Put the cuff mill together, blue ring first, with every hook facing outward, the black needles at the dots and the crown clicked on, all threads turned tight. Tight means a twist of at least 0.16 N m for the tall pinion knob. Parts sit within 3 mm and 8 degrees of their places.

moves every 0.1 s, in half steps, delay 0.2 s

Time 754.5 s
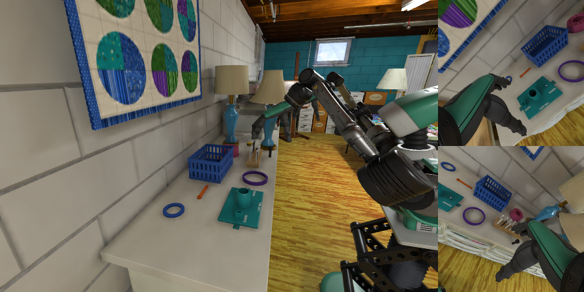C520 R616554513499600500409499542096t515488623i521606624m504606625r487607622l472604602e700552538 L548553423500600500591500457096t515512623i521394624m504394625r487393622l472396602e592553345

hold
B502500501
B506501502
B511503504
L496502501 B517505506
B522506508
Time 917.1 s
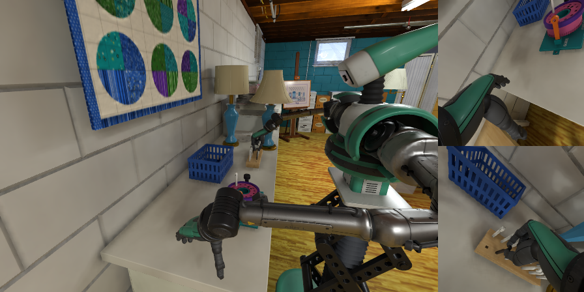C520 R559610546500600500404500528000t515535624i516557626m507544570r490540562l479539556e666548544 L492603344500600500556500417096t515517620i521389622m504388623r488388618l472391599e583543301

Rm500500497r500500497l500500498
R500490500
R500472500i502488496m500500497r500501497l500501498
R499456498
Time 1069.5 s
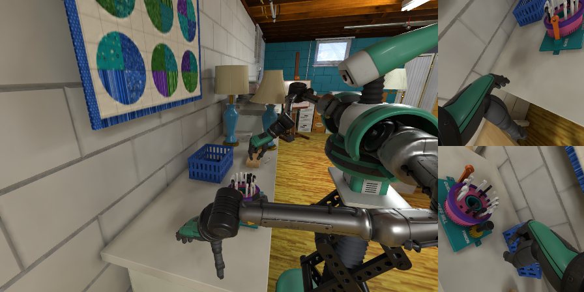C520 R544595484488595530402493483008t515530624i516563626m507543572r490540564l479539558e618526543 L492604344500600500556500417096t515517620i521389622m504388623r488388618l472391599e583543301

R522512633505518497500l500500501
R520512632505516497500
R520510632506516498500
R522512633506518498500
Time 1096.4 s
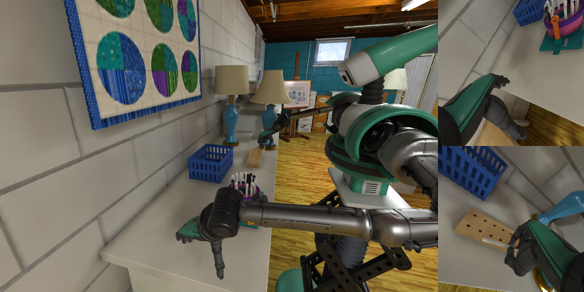C520 R571611560505598518410497543000t518536606i519553608m507544566r490542559l478541553e675543541 L492603344500600500556500417096t515517620i521389622m504388623r488388618l472391599e583543301

R463488492549490483500
R463488492549490483500
R463488492549488483500
R463490492550488485500
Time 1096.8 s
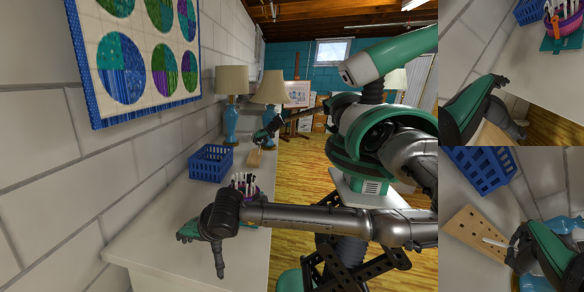C520 R564608560514587548407495536000t518536606i519553608m507544567r490542560l479540554e661544546 L492603344500600500556500417096t515517620i521389622m504388623r488388618l472391599e583543301

R464492493549490486500
R465490492548490489500
R467490494546490490500e431508502
R472492495539492493500e444504500
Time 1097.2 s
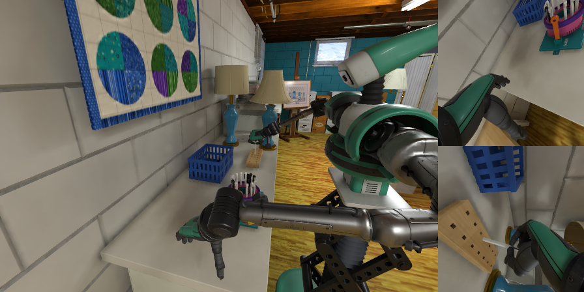C520 R556605559517563576404494527000t518536606i519553608m507544567r490542560l479540554e646547548 L492603344500600500556500417096t515517620i521389622m504388623r488388618l472391599e583543301

R482496498528494495500e459506497
R493514497514498495500e477508499
R497524499e487510499
R501524502e492510498
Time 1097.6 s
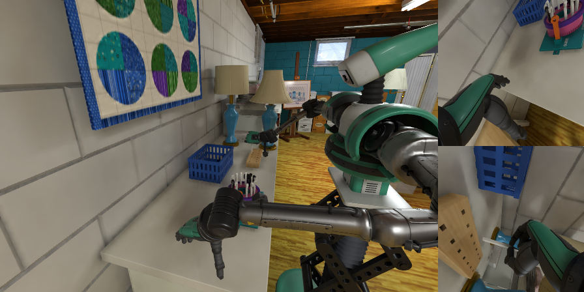C520 R552605559516545588403493522000t518536606i519553608m507544567r490542560l479540554e637548548 L492604344500600500556500417096t515517620i521389622m504388623r488388618l472391599e583543301

R500518500
R500508500
hold
hold
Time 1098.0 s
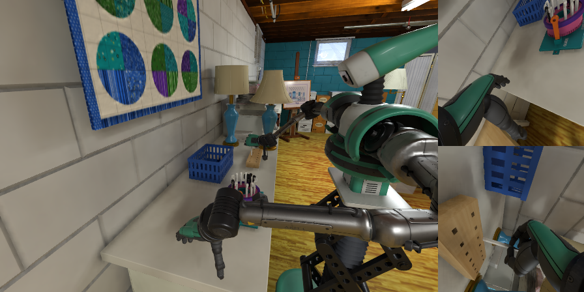C520 R552608559516545588403493522000t518536606i519553608m507544567r490542560l479540554e635550548 L492603344500600500556500417096t515517620i521389622m504388623r488388618l472391599e583543301

hold
R501506502500502500500
R501512502500504500500
R501512502500506500500
R501508502
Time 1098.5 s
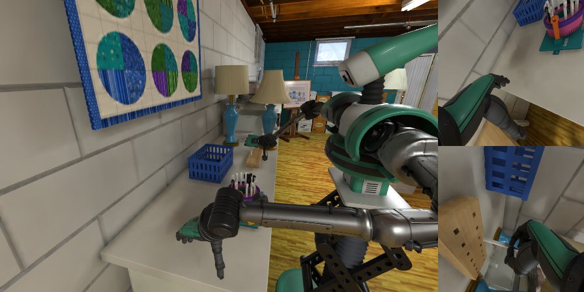C520 R552609559518545588403493523000t518536606i519553608m507544567r490542560l479540554e634550548 L492603344500600500556500417096t515517620i521389622m504388623r488388618l472391599e583543301

R500504500
hold
hold
hold
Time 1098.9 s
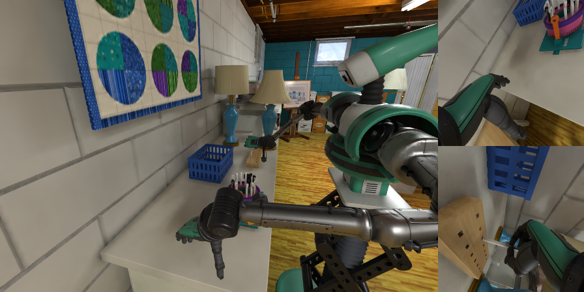C520 R552610559519545587403493525000t518536606i519553608m507544567r490542560l479540554e633551548 L492603344500600500556500417096t515517620i521389622m504388623r488388618l472391599e583543301

hold
R498500501498502501500
R498500501498504501500
R497502499
R500504500
R500504500
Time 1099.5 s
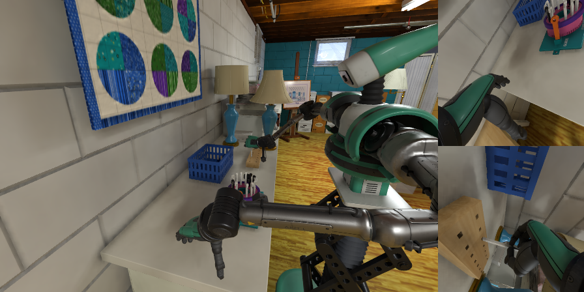C520 R552610559520546587404493526000t518536606i519553608m507544567r490542560l479540554e632551547 L492603344500600500556500417096t515517620i521389622m504388623r488388618l472391599e583543301

R500504500
hold
hold
R500500500
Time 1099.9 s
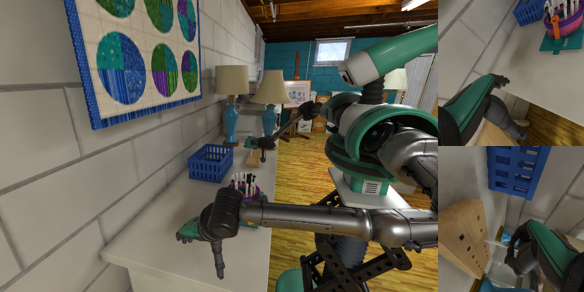C520 R552611559521546587404493526000t518536606i519553608m507544567r490542560l479540554e632551547 L492603344500600500556500417096t515517620i521389622m504388623r488388618l472391599e583543301

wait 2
R502506499
R502510499
R500514500
R500514500
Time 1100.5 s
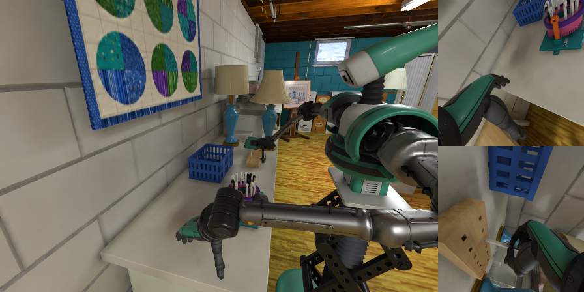C520 R552612559520546587404493526000t518536606i519553608m507544567r490542560l479540554e632552547 L492603344500600500556500417096t515517620i521389622m504388623r488388618l472391599e583543301

R501514502
R503512501498500501500
R502512499
R500510500
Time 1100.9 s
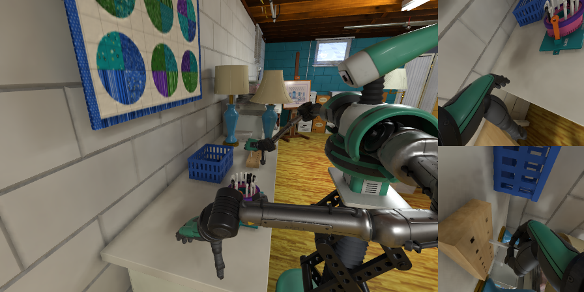C520 R552616559520546586404493526000t518536606i519553608m507544567r490542560l479540554e631553547 L492603344500600500556500417096t515517620i521389622m504388623r488388618l472391599e583543301

hold
hold
hold
hold
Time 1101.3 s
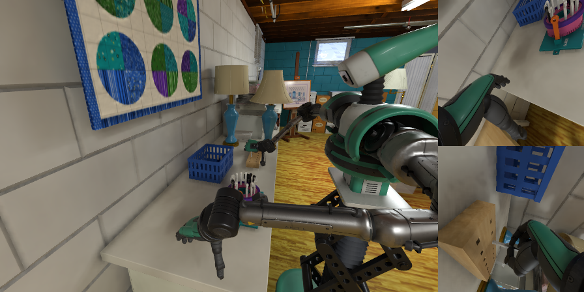C520 R552617559520546586404493526000t518536606i519553608m507544567r490542560l479540554e631553547 L492603344500600500556500417096t515517620i521389622m504388623r488388618l472391599e583543301

hold
Rt501501501i500499501m500500501r500500501l500500501
Rt502496507i498510511m500500502
Rt499477517i496530518m500499503r500500502l500500501
Rt499460516i497544513m499500505l500500502
Rt498463509i499538503m499500505r499500503
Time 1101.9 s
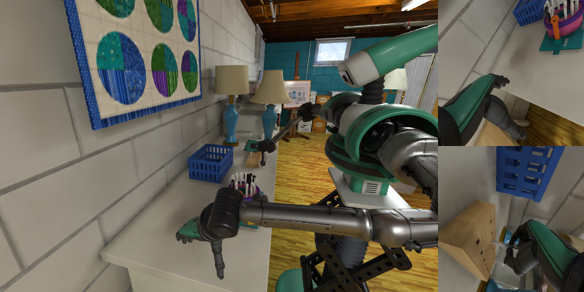C520 R552617559520546586404493526011t519529615i517566621m507544569r490542561l479540555e631553547 L492603344500600500556500417096t515517620i521389622m504388623r488388618l472391599e583543301

Rt499477501i500520498l500500502
Rt498488498i500508498m500500502r500500502l500500502
Ri500503499r500500502
Rl500500501
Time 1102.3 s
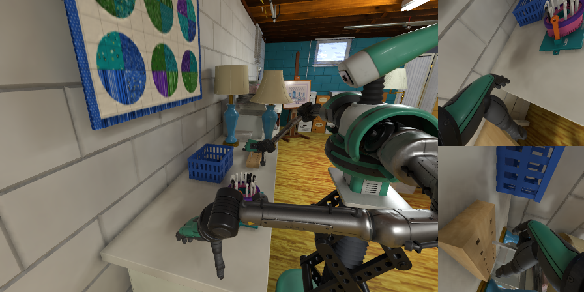C520 R552617559520546586404493526069t516490623i515604624m506544574r490541564l478540558e631553547 L492603344500600500556500417096t515517620i521389622m504388623r488388618l472391599e583543301

Rt499501501i500499501r500499502l501499502
R500496500493500500500t500511502i500488502
R500488500481500504500t500516501i500483501
R500480500468500507500t500512500i500489500
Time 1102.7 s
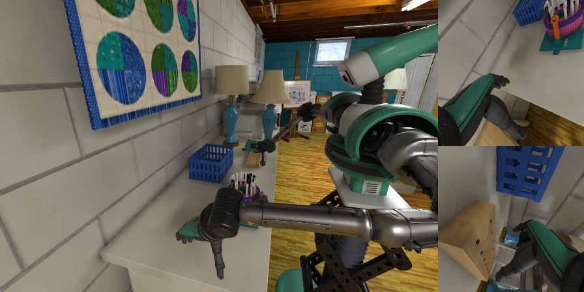C520 R552616559520549585404494527062t515493624i515596626m506544574r490541566l479539560e631553547 L492603344500600500556500417096t515517620i521389622m504388623r488388618l472391599e583543301

R500476500461500510500t500507500i500496498
R501476502456500511500i500495499
R501476502455500509500t500502498i500489500
R499476503455500509500t500508499i500487500
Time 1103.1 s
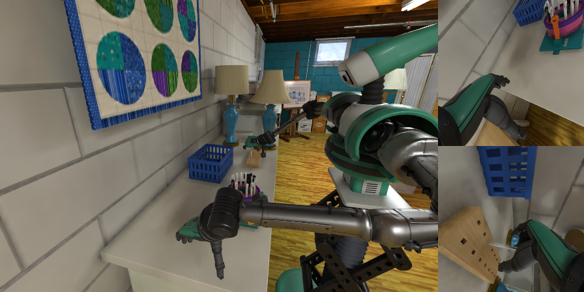C520 R552613559516572567404495528046t515504625i515586625m506544574r490541566l479539560e641549548 L492603344500600500556500417096t515517620i521389622m504388623r488388618l472391599e583543301

R499478503456500511500t500511500i500488500
R499478503456500511500t500512500i500488500
R501478502456500511500t500510500i500488500
R501476504456500511500t500509500i500495500
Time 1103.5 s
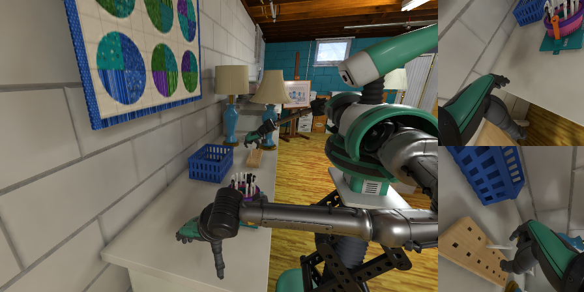C520 R552610558510589544404497529028t515514624i515572625m506544574r490541566l479539560e651545548 L492603344500600500556500417096t515517620i521389622m504388623r488388618l472391599e583543301

R501478504455500509500t500510500i500495500
R499482503460500508500t500510500
R499484503464500508500t500502499i500494499m500500499r500500499l500500499
R499488503473500507500t500505498i501491497m500500497r500500497l500500497
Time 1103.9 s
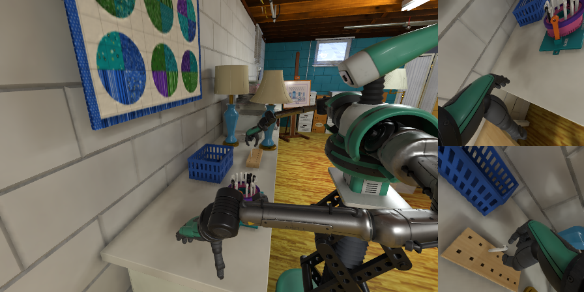C520 R552606558503599515404499529013t515526624i515564626m506544574r490541566l479539560e657544547 L492603344500600500556500417096t515517620i521389622m504388623r488388618l472391599e583543301

R501492502483500504500t500501500i499500500m500500501r500499500l500500499
R500496500492500503500t500504500i500499500m500500501r500500501
Rt501506499i501496499m500500498r500501498l500501498
Rt500500501i500503501m500500501r500500501l500500501
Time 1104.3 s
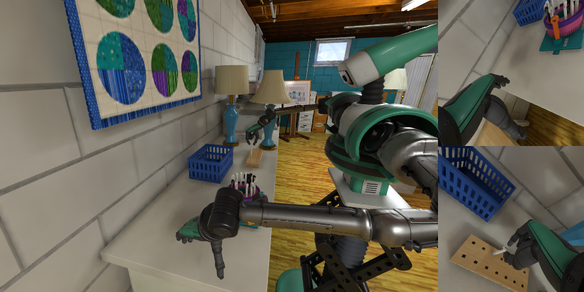C520 R551604558499600501404499529006t515530624i516560625m506543574r490540566l479539559e658544547 L492603344500600500556500417096t515517620i521389622m504388623r488388618l472391599e583543301

Rt499499501m500500501
Rr500500502
R502510499
R503524498
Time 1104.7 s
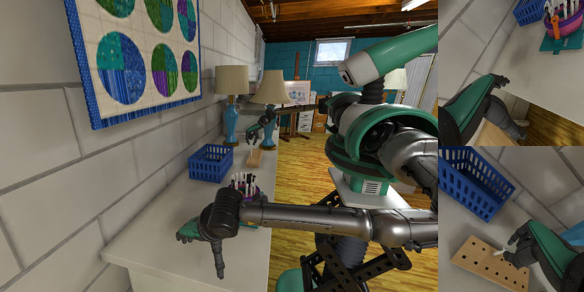C520 R551604558499600501404499529008t515531624i516563626m506543574r490540566l478539559e658544547 L492603344500600500556500417096t515517620i521389622m504388623r488388618l472391599e583543301

R503530498500498500500
R503524501
R503514501
R500504500
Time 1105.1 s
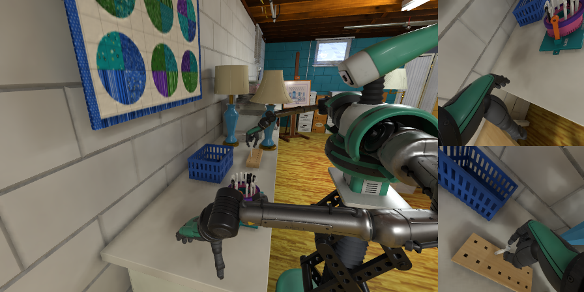C520 R552609557500600501404499529008t515530624i516563626m506544574r490540566l478539559e658544547 L492603344500600500556500417096t515517620i521389622m504388623r488388618l472391599e583543301

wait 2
R500500500t501501500i500498500
Rt500506500i500494500
hold
Rt500505500i501494500
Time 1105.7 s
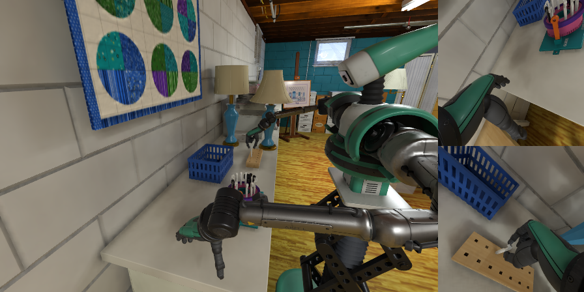C520 R552610557499600501404499529007t515531624i516562626m506543574r490540566l478539559e658544547 L492603344500600500556500417096t515517620i521389622m504388623r488388618l472391599e583543301

Rt501502499i501497499
Rt501506498i501492497m500500499r500500499l501500499
Rt501511496i501488495m500500497r500500497l501500497
Rt501513496i502488496
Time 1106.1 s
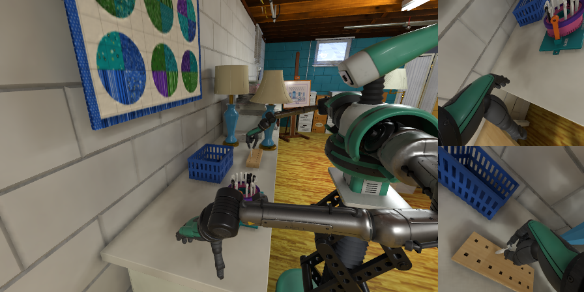C520 R552610557499600501404499529002t515534625i516558626m506544574r490540566l478539559e658544547 L492603344500600500556500417096t515517620i521389622m504388623r488388618l472391599e583543301

Rm500500497r500500497l501500497
Rm500500497r500500497l501501497
Rm500500497r500500497
Rm500500497r500500497l500500498
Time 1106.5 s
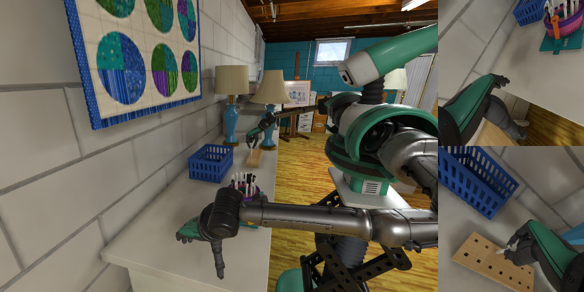C520 R552610557499600501404499529000t515535624i517557626m506544570r490540562l479539555e658544547 L492603344500600500556500417096t515517620i521389622m504388623r488388618l472391599e583543301

Rm500500497r500500497l500500498
R500488500
R500470500m500500497r500501498l500501498
R499454498
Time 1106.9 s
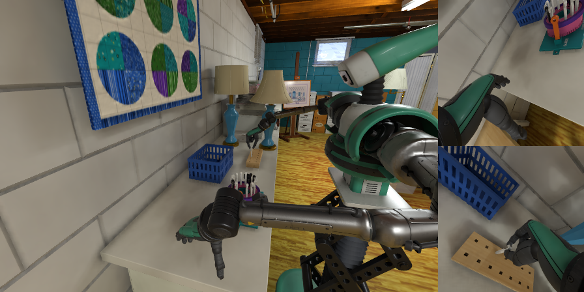C520 R552609557499600501404499529000t515535624i517557626m506544567r490540559l479540553e658544547 L492603344500600500556500417096t515517620i521389622m504388623r488388618l472391599e583543301

R499448496
R497456478499492498500t502512496m500501498r499501499l500501499
R491474455500484500500
R481488423498474501500
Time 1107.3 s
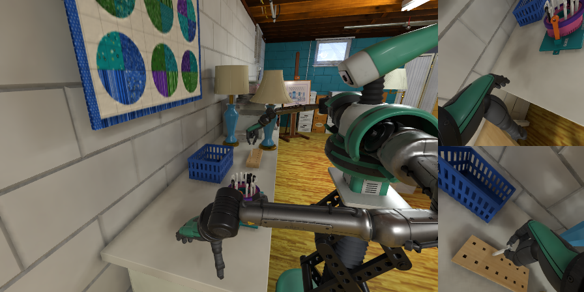C520 R552600556499600501404499528000t515535624i517557626m506544564r490541557l479541551e659543546 L492603344500600500556500417096t515517620i521389622m504388623r488388618l472391599e583543301

R475496393498464501500r500501499
R471496370500456500500
R467494357500452500500
R468482355498452501500e435496508
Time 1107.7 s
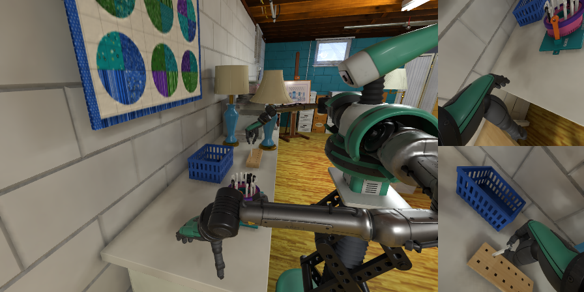C520 R546598535499600501400499503001t515536624i517557626m506545563r490542556l478541551e654543547 L492603344500600500556500417096t515517620i521389622m504388623r488388618l472391599e583543301

R468466359498452501500e429490506
R469448363498454501500e421484501
R471440367499456498500e409484495
R470432368498456501500e407478489
